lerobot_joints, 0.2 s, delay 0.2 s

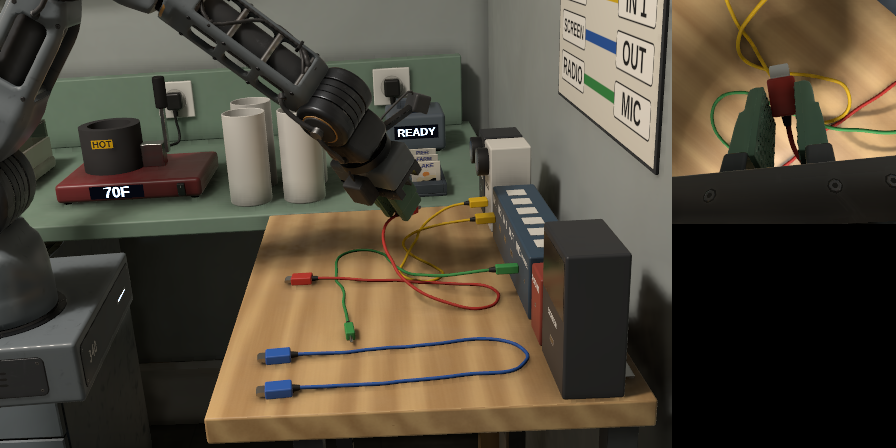R joints 2 25 105 51 33 -86, 586 60 95, 43 41 -80, 69 -72 0, 19. Torso joints 406. Camera 486 -998 442, 1 94 -33, 100 -4 -7
{"j1.pos": 2.3, "j2.pos": 25.5, "j3.pos": 105.1, "j4.pos": 51.5, "j5.pos": 33.4, "j6.pos": -86.4, "grip.pos": 20, "t1.pos": 406.2}

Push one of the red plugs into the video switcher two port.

{"j1.pos": -5.7, "j2.pos": 27.0, "j3.pos": 102.3, "j4.pos": 27.1, "j5.pos": 16.0, "j6.pos": -36.4, "grip.pos": 0, "t1.pos": 406.2}
